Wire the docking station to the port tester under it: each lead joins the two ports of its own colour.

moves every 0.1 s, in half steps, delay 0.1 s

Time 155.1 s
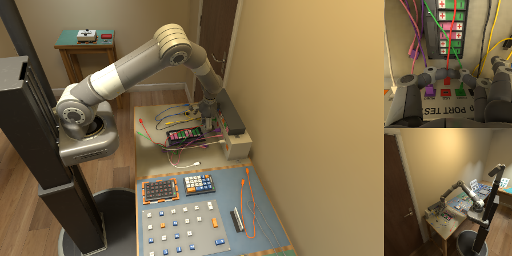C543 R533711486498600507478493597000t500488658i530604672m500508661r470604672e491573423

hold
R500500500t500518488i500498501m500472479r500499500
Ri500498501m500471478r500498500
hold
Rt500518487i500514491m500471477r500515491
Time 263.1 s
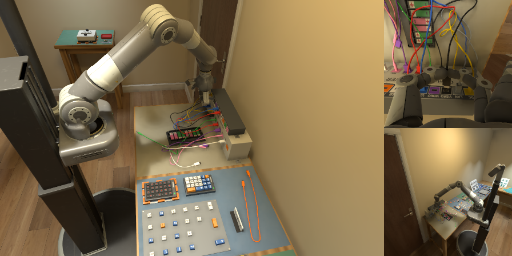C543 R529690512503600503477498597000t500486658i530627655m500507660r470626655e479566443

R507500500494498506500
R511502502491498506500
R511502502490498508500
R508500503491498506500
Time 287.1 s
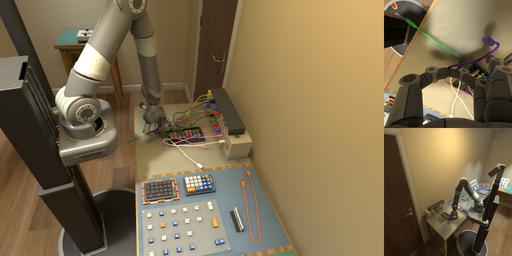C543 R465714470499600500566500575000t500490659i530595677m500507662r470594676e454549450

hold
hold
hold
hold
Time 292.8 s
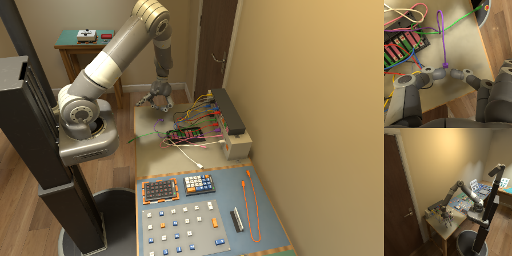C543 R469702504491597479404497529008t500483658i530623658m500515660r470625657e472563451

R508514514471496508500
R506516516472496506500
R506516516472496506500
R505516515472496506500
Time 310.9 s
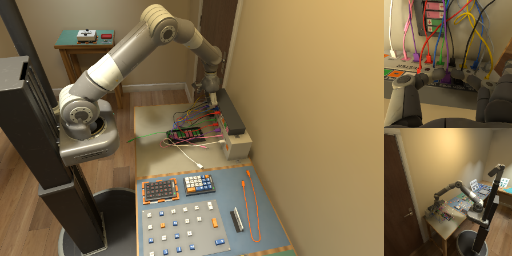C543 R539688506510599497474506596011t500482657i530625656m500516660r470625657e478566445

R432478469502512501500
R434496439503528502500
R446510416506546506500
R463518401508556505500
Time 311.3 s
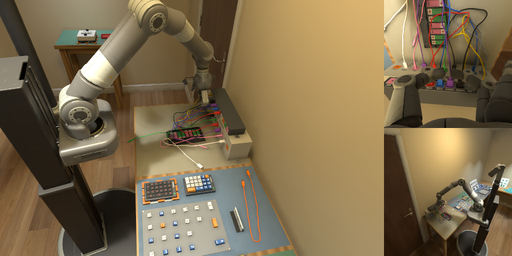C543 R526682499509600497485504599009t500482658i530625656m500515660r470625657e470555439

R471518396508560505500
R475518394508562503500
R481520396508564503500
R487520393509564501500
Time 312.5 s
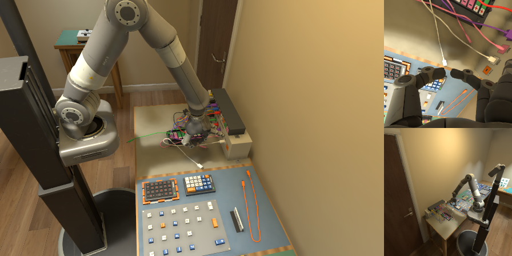C543 R521695432509599506584489553009t500483658i530625656m500515660r470625657e463544410

hold
hold
hold
hold
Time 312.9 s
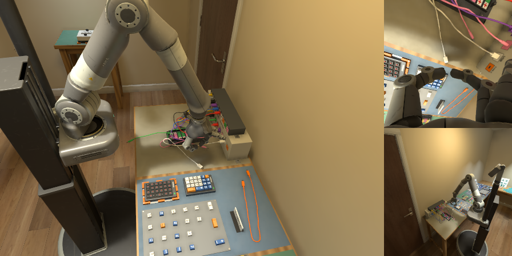C543 R522695430509599506584489553009t500483658i530625656m500515660r470625657e463544410

R500520500
R503542499499502502500
R503564499
R503576499
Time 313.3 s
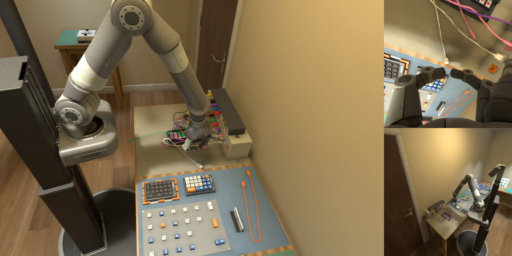C543 R522700430508599506584490553009t500483658i530625656m500515660r470625657e467547411

R500582500
R500580500
R500572500
R498560499i500499501
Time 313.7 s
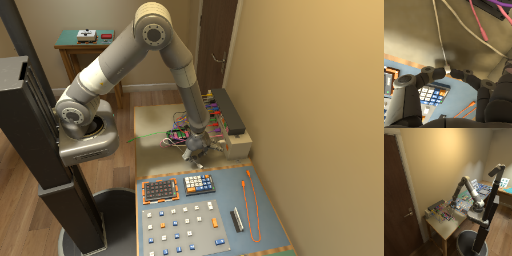C543 R523718430508600505584490553009t500483658i530626656m500515660r470625657e480558414

R497544498498500499500i500495505
R500532500i500490510
R499520502i500487513
Ri500484516
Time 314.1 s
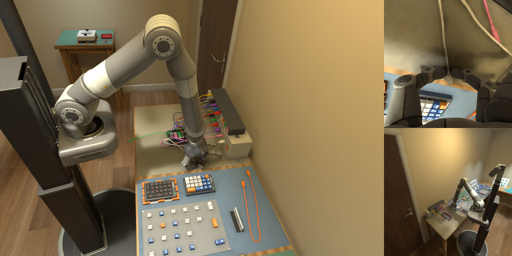C543 R523726430512599508584485553009t500483658i530636645m500515660r470625657e485564413

R500510500i500481518
Ri500478520
Ri500476522
Ri500474522
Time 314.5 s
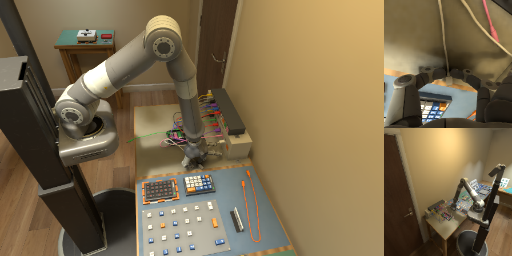C543 R523726430514599509583483552009t500483658i530634647m500515660r470625657e485564412

Ri500472523
R498510499i500470524
R496498500i500469524
R496486500489502514500i500468524
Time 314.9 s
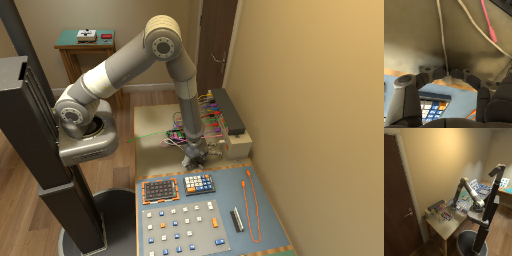C543 R523726430515598510583482552009t500483658i530632650m500515660r470625657e485564412

R496482500489512514500i500469523
R501478503491520511500i500501499
R499488502495528508500i500513492
R499508502497530505500i500515490
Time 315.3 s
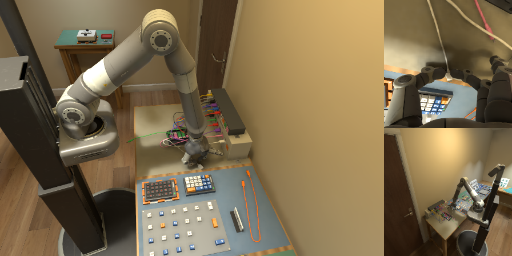C543 R522722430510599505588489546009t500483658i530603672m500515660r470625657e482561416

R500526500498518503500i500513490
R498532499i500510492
R500522500500490500500
R501510498500480500500
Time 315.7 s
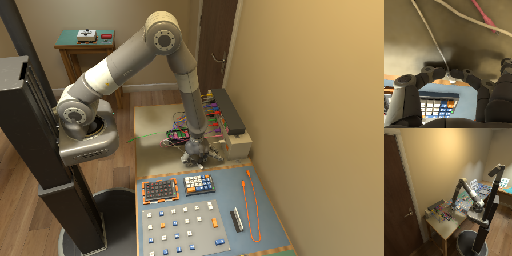C543 R522726430508600502594492533009t500483658i530622659m500515660r470625657e484564421

R501504498500476500500
R501504498500476500500
R501504498500484500500
hold
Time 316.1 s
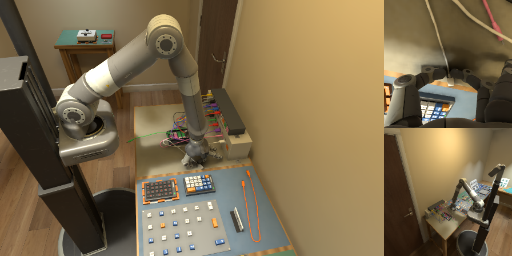C543 R522727430507600504587492548008t500483657i530625657m500515660r470625657e486565418

hold
hold
Rt500499501
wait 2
Rt500504501m500495500
hold
Rm500495500
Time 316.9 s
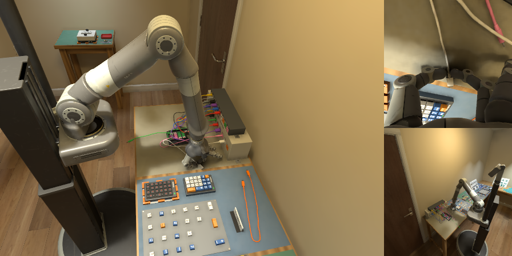C543 R522728430507600504586492550007t500484657i530625657m500514660r470625657e486566418

Rt500504500m500495500
Rm500496500
Rt500504501m500499500
R503498499t500504500m500500499
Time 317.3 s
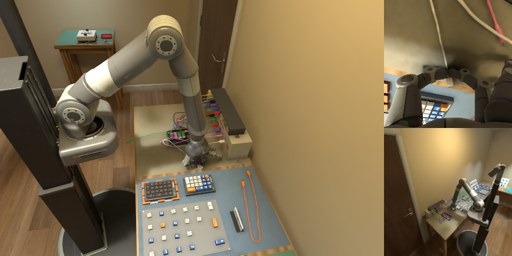C543 R522728430507600504586492550000t500487658i530625657m500509661r470625657e486565418

R503490499t500504500
R506478494t500505500
R510462488m500499499
R510446488t500502499
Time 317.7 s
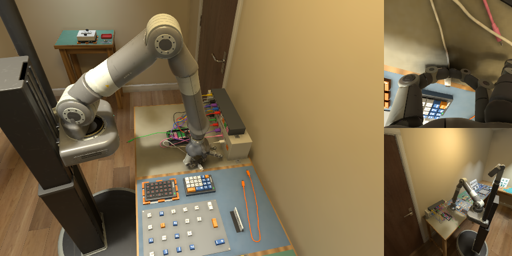C543 R523725430507600504586492550000t500491658i530625657m500511661r470625657e485564417

R506430494t500507494i500497502m500485491r500498502
R500422500t500514489i500494505m500474482r500494505
R499420502t500519485i500493506m500466474r500492506
R500418500t500517487i500492506m500470478r500492506
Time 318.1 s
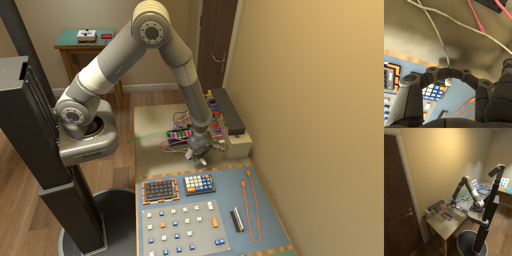C543 R524710428508600504586491550000t500492658i530622659m500511661r470623659e475554413

R502416501t500515489i500492506m500473481r500492506
R496424514500482500500t500514491i500492506m500476484r500492505
R485438535499456502500t500511492i500492505m500479487r500492505
R484454556499436502500t500510493m500482489r500493504
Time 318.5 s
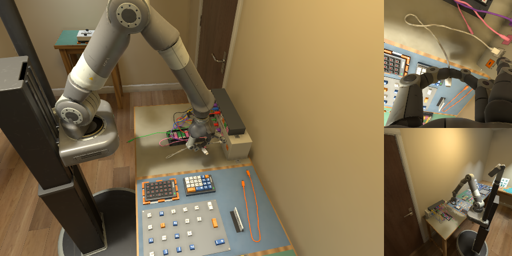C543 R524692430508600504583491555000t500492658i530612667m500511661r470612667e462544411

R490468572499428502500t500508495i500498501m500486492r500498502
R500480583498426503500t500505496i500502499m500489494r500502499
R508490595500424504500t500504497i500505497m500492495r500505497
R514494601501424503500i500506496m500493496r500506496
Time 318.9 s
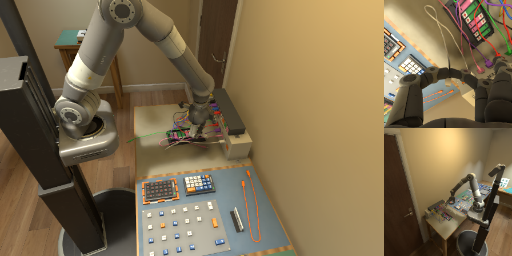C543 R521684445504600506543493590000t500491659i530608670m500511662r470608670e459542411

R514494601500424500500i500506496r500506496
R518496594500436500500i500505496m500492495r500505496
R530504583500458500500i500503498m500491495r500503498
R538512567501476498500i500501499r500501499
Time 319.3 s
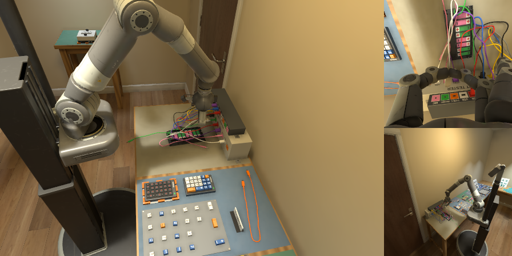C543 R524683467499600506489494599000t500491659i530614665m500511662r470614665e468548416

R542520546t500506496m500490494
R535524527i500499501m500489494r500499501
R526526512i500498501m500490494r500498501
R514520504t500504498i500499501m500493496r500499501
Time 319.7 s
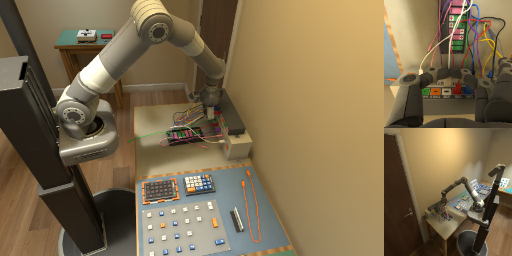C543 R533687478498600506478494597000t500491659i530615664m500511662r470615664e477556422

R507508500
R501502498t500504497
Rt500505497i500499501m500492495r500499501
Ri500497502m500491495r500497502
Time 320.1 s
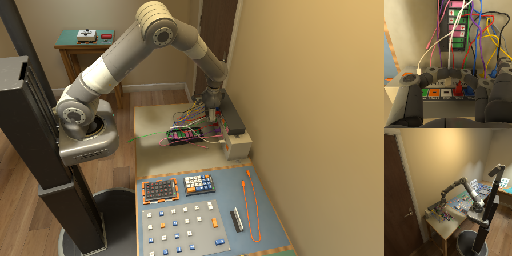C543 R535690479499600506479494597000t500491659i530615665m500511662r470615665e479559422

Rt500506496m500490494
Ri500513489r500513489
hold
hold
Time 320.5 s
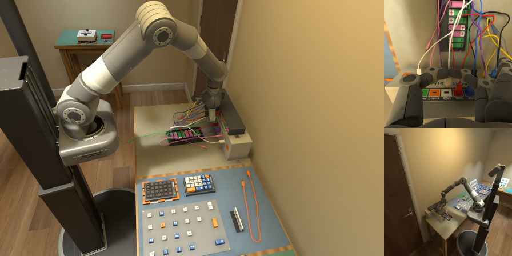C543 R535690479499600506479494597000t500491659i530619661m500511662r470619661e479558422

hold
Ri500501499
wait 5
R504500500506500502500
R507500500511500502500
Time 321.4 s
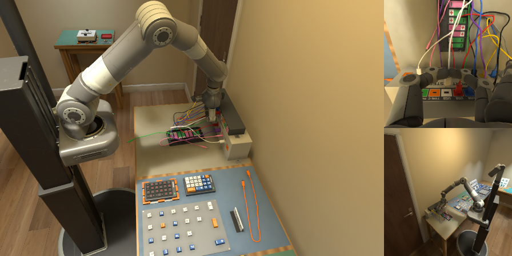C543 R535690479499600506479494598000t500491659i530626655m500511662r470626655e479558422

R508500498513500501500
R509500501514500500500
R509500501514500500500
R510502499514500500500
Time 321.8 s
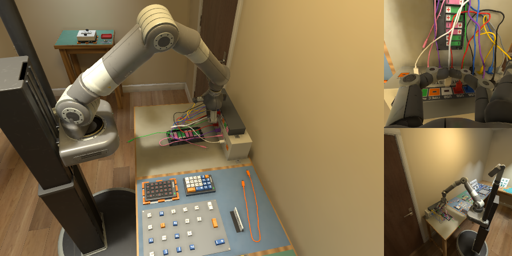C543 R537690479498599517479483596000t500491659i530626655m500511662r470626655e481560415

R510502499514500500500
R510500499514500500500
R509500501513500501500
R507500500512500500500
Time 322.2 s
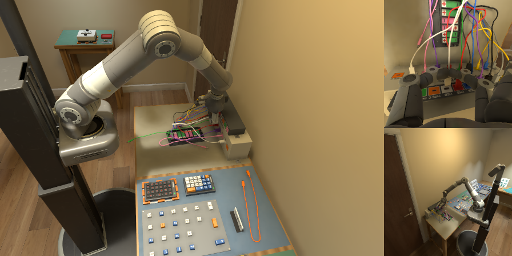C543 R539690479498597526479474594000t500491659i530626655m500511662r470626655e483561409

R504500500
hold
R500500500502500501500
hold
